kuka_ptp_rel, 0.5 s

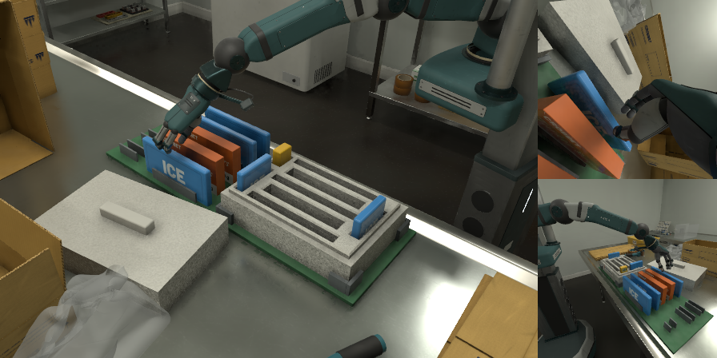R joints -71 72 39 25 -40, 336 767 139, 44 8 -90, -20 98 -1, 28, tips 15 25 124, 21 68 125, 4 68 125. Torso joints 732. Base. Camera -516 1196 745, 62 -51 -60, -63 -78 2

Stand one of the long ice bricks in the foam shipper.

PTP_REL {A1 0.01, A2 3.20, A3 -1.12, A4 -2.09, A5 -0.01}
GRIP(27.8)
